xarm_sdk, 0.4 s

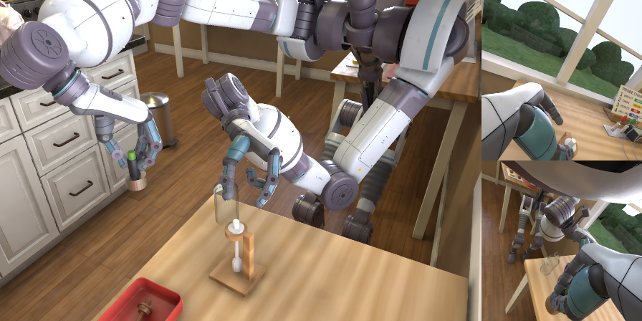R 832 -168 232, 0 0 -100, -79 62 0, 7, tips 22 43 153, 30 66 154, 5 74 154. L 740 42 178, 80 23 -55, 30 -95 4, 26, tips 21 -26 153, 22 -90 155, 9 -54 92. Base. Camera 1212 386 636, -67 -50 -54, -59 80 -1
right.set_servo_cartesian([831.6, -168.4, 232.3, -179.8, -0.1, -128.0])
right.set_gripper_position(51)
right.move_thumb(21.5, 42.8, 152.8)
right.move_index(30.0, 66.2, 154.1)
right.move_middle(5.1, 74.3, 154.4)
left.set_servo_cartesian([740.5, 41.6, 177.9, 176.0, -56.5, 20.9])
left.set_gripper_position(185)
left.move_thumb(21.4, -26.0, 153.1)
left.move_index(22.2, -90.3, 155.0)
left.move_middle(8.8, -54.4, 92.3)
base.move(0.0, 0.0, 0.0)

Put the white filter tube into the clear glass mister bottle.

right.set_servo_cartesian([831.4, -168.3, 232.5, -179.8, -0.1, -128.0])
right.set_gripper_position(0)
right.move_thumb(20.8, 57.6, 147.9)
right.move_index(29.6, 60.3, 152.2)
right.move_middle(6.1, 64.4, 149.7)
left.set_servo_cartesian([756.8, 45.9, 163.4, 176.2, -56.4, 20.7])
left.set_gripper_position(133)
left.move_thumb(21.4, -31.0, 153.2)
left.move_index(22.2, -84.3, 155.0)
left.move_middle(8.8, -54.4, 92.5)
base.move(0.1, 0.1, 0.0)
